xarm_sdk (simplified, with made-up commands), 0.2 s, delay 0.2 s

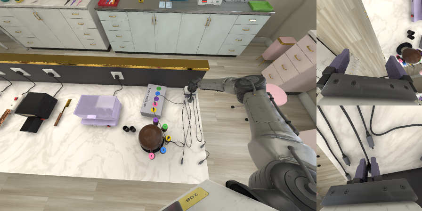R 533 -455 48, 7 7 -100, 46 88 9, 13. L 300 470 479, 0 0 -100, 42 -91 0, 94. Base. Head -26 64. Camera 216 -27 820, 40 -19 -90, -44 -90 0
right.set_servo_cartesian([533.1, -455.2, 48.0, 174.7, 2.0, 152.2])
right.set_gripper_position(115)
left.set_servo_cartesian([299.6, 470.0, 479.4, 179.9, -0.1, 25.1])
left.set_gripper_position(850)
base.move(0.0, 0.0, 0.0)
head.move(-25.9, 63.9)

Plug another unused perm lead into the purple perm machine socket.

right.set_servo_cartesian([542.0, -399.6, 77.3, 160.9, -15.4, 135.9])
right.set_gripper_position(0)
left.set_servo_cartesian([299.7, 470.1, 479.7, 179.9, -0.2, 25.1])
base.move(-0.1, -0.1, 0.0)
